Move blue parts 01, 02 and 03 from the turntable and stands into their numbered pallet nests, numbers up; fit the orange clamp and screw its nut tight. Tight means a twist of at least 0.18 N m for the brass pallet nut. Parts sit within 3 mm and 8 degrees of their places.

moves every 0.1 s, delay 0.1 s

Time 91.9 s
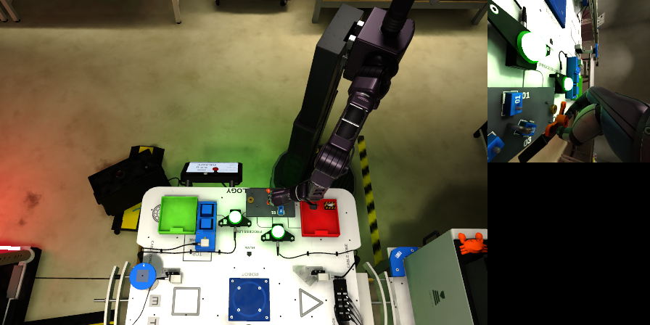C563 R531854394463576553418500443010t513524604i513554605m506538553r491535547l482535543e566753382

R526507506499468499500
R516513504500480500500
R507516503500491500500
R501511501
hold
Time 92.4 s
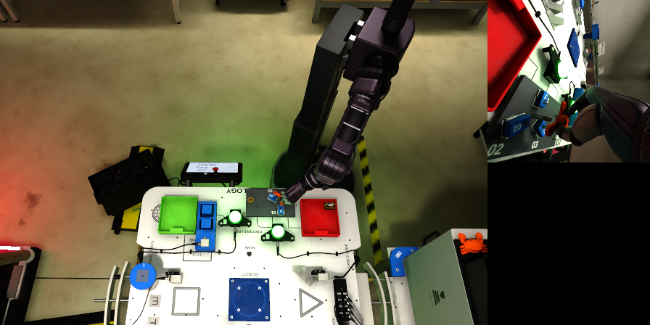C563 R540858395444577531451500413010t513524604i513554605m506538553r491535547l482535543e569760381

R500500501
hold
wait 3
R502502500
R502505500500500501500
R502506501t500513497r500501500
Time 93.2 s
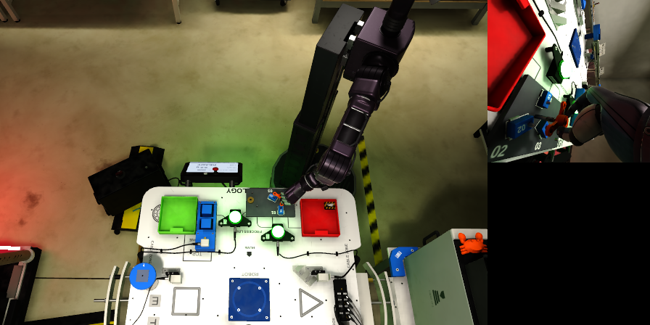C563 R540859395445577531451500413010t513524604i513554605m506538553r491535547l482535543e570762382

R501505501
R501504501
hold
hold
hold
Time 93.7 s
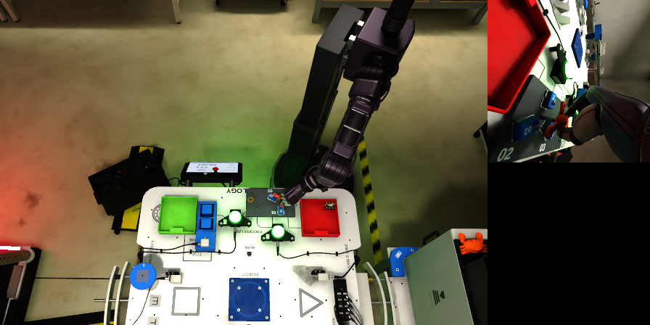C563 R540862395444577531451500413010t512524604i513554605m506538553r491536547l482535543e571764382

hold
R501503500499502500500
R500506500499503501500
R501508500
R501508500
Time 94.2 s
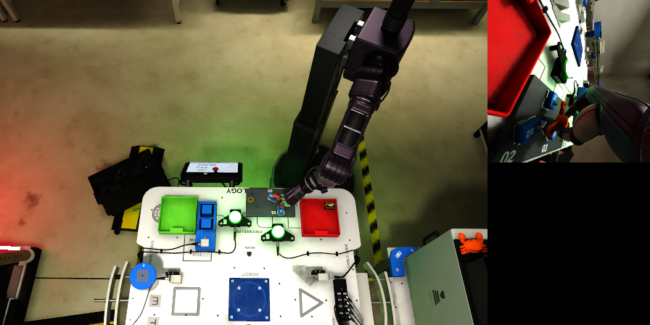C563 R540863395444577532449499414010t512523604i513554605m506538553r491536547l482535543e571765382

R501508500
R501506501
R501506501
R501505500
R501504500
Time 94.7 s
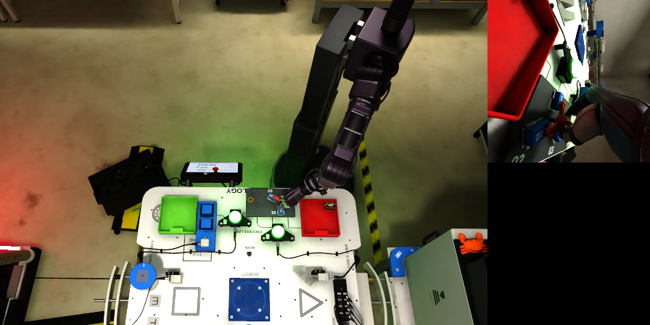C563 R540867395444576532448499414010t512523604i513554605m506538553r491536547l482535543e573769382

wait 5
Rt501510497i501490497
R500500501t500503499i500497499
Rt500499500i500501500
Rt500497500i500503500
Rt500495500i500505500
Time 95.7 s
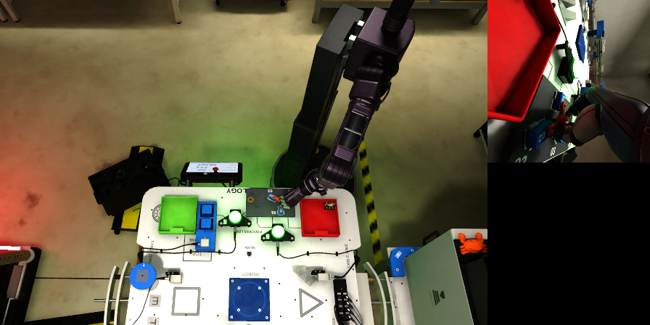C563 R540868395444576532448499414012t512522604i512556605m506538553r491536547l482535543e573770382

Rt500495500i500506500m500499504r500500501l501498502
Rt501497500i500504500m500499506r500498505l500499502
Rm500499506r500499504l500499504
R501498501m500500505
R501492501r500500502
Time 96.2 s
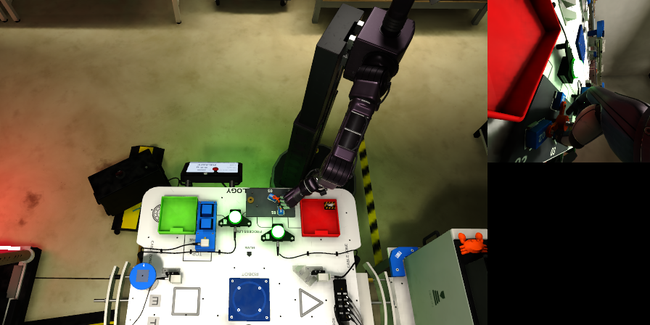C563 R540868395444576532448499414019t512517604i512562605m506536559r491534551l482534546e573770382

R501484499499502500500m499500502l500500501
R498475495499508498500r500500502l500500501
R494470489498516497500m500500501l500500501
R489475484497526496500r500500502l500500501
R485484480495534496500
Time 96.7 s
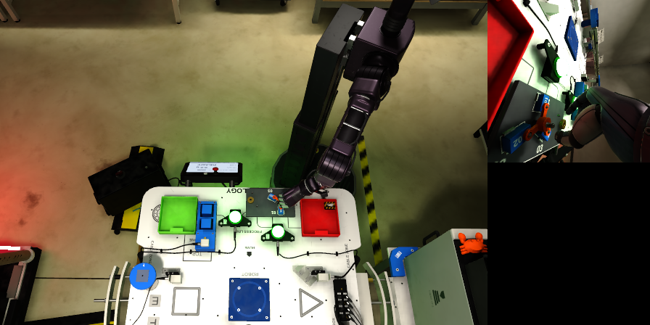C563 R538858392452579539436498423019t512517604i513562605m505536562r491534554l481534548e569760381

R485491480494537495500l501500501
R485494483493538495500
R485495487493538496500
R485496489492539498500l500499501
R485496492492539499500
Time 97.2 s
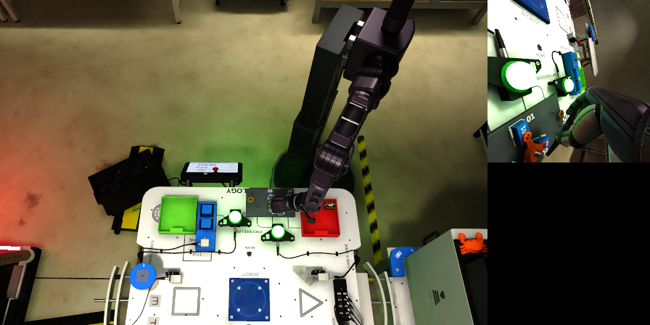C563 R531854384488586549402499479020t512517604i513562605m505536562r492534555l482533549e566750382

R486497495492538500500
R487498497492538501500
R487499499492539502500
R487500501492539503500
R488500502492538504500
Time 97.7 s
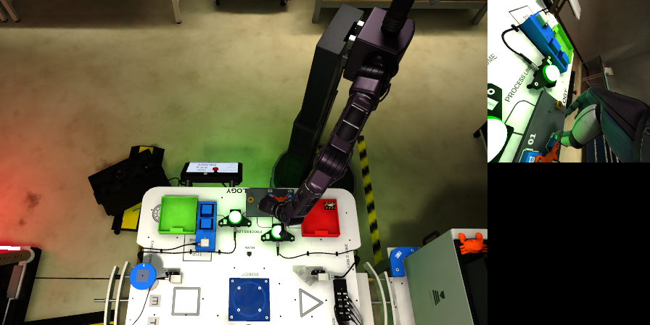C563 R524854381514592537408498539020t512517604i513562605m505536562r492534555l482533550e566755382

R489501504493538505500
R489501506494539505500
R490502508495538506500
R491502509495537506500
R493502509497530505500
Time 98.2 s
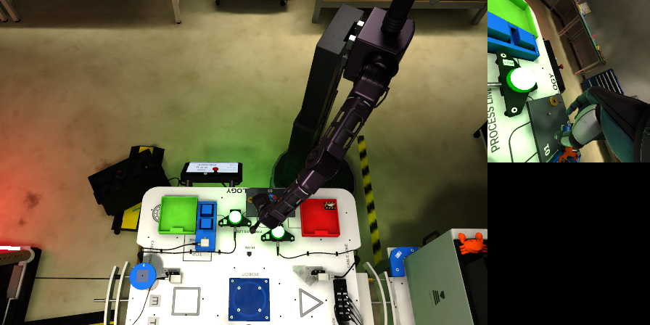C563 R518855382521597513452498588020t512517604i513562605m505536562r492534555l482533550e563769388

R496501508498519503500
R500500505499508502500
hold
hold
R502498501500500500500
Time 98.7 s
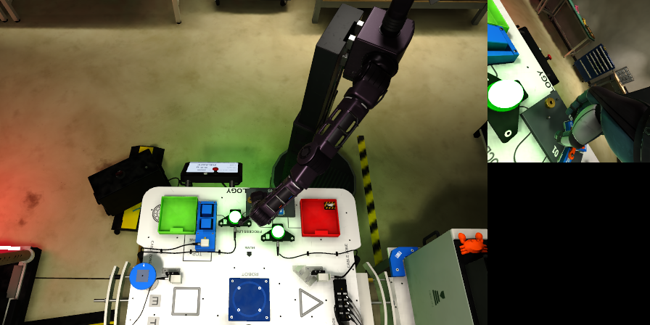C563 R515856385519598504481499598020t513517604i513562605m505536562r492534555l482533550e558776395

hold
hold
hold
hold
R504499502t500499500i500501500
R505499503
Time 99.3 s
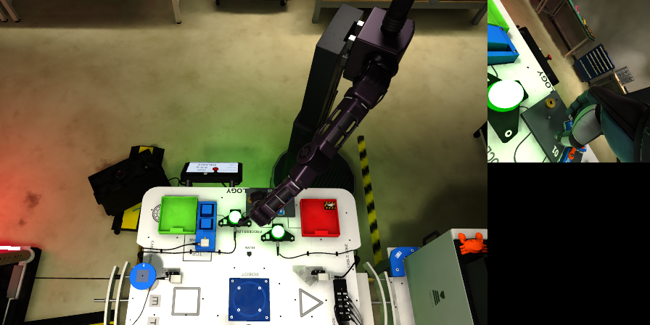C563 R515856385519598504481499598020t513517604i513562605m505536562r492534555l482533550e558776395

R507499505500498501500
R509498509500497502500t500499500
R514498513499496502500
R516498517499494502500
R518499521499491503500
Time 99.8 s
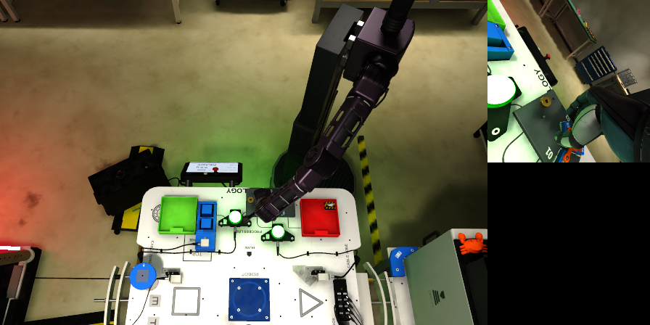C563 R519856388517599504476500597021t512516604i513563605m505536562r492534555l482533550e562767388

R516501524499487504500
R506503525497480506500
R492507523496474508500
R474511511495475507500
R462514499495479505500
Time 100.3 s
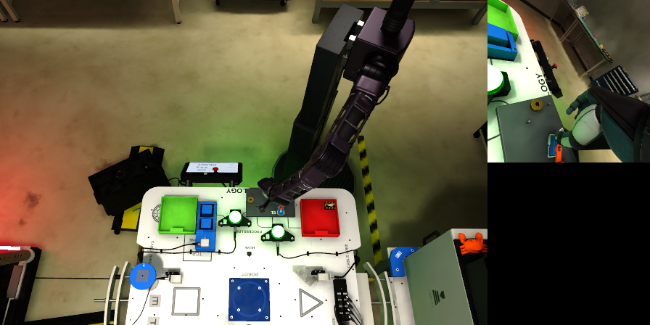C563 R522857398507600504451500587021t512516604i513563605m505536562r492534555l482533550e564755383

R466514494497487504500
R480511496498494503500
R492506498499498501500
hold
hold
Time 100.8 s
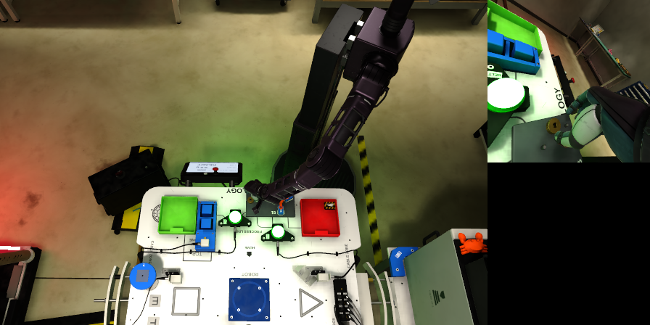C563 R509863398502600500433501575021t512516604i513563605m505536562r492534555l482533550e563764386

hold
hold
R501503500500500501500
R500507500
R500512500
R501515501
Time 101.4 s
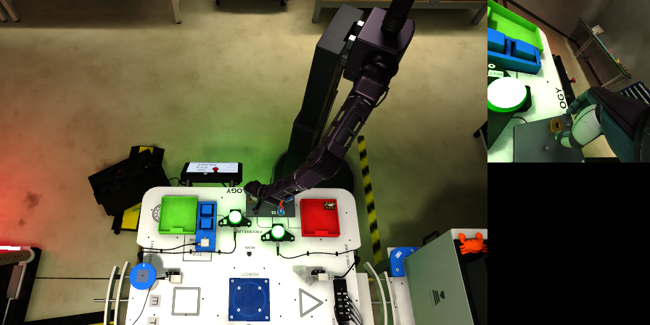C563 R508865397501600500433501575021t512516604i513563605m505536562r492534555l482533550e563766387

R501515501
R501512501
R502508501
R502505501
hold
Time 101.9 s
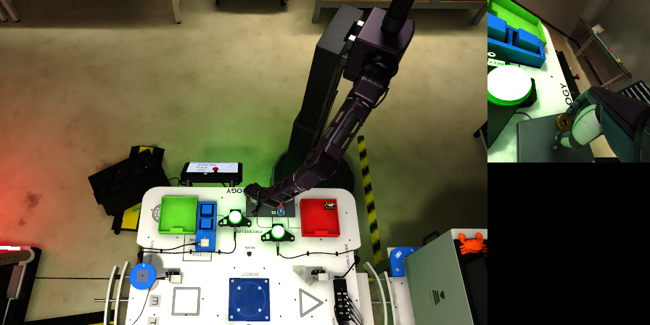C563 R508872397501600500433501575021t512516604i513563605m505536562r492534555l482533550e563773390

hold
hold
Rt500505500i500495500
hold
Rt500505500i500495500
Rt500504500i500495500
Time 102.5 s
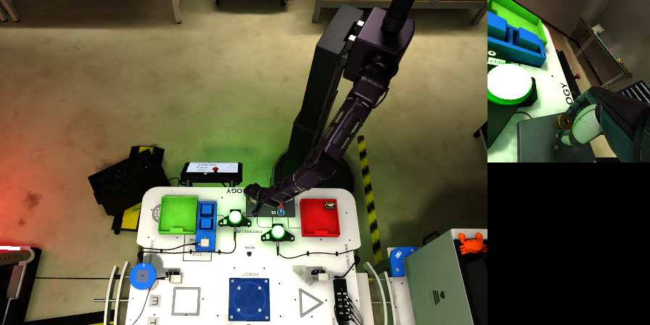C563 R508872397501600500433501575015t512519604i513559605m505536562r492534555l482533550e563774390

Rt500499500i500495500
Rt500503499i500496499
Rt501509498i501492498m500500498r500500499l501501498
Rt502515496i502489496m500500497r500500498
R502497500t501514497l501500498
R502492500t501514497i502487497m500500497r500500498l500500498
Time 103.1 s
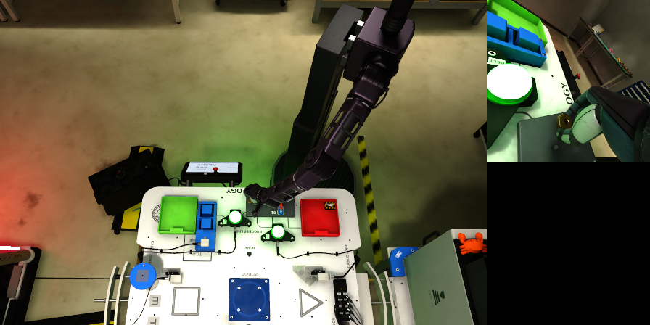C563 R508872397501600500433501575012t513521604i513556605m506536560r492534554l482533548e563774390

R501484500i502487497r500500498l500500498
R501474501m500500497r500500498l500500498
R501472501
R502477501m500500497r500500498l500500498
R502486501
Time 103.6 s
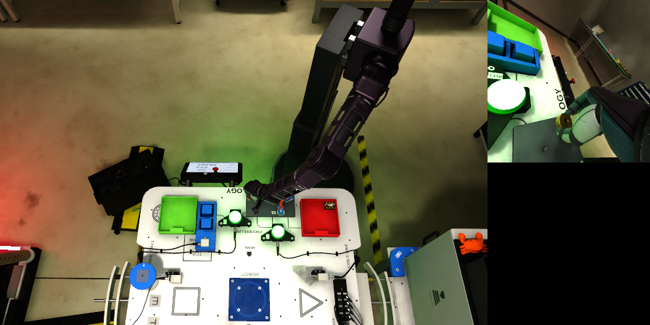C563 R508863397501600499433501575012t513522604i513556606m506537556r492534551l482533546e563765386

hold
Rm500501498r500501498l500501498
hold
hold
R504492500500499500500
R507485500r500501499l500501500
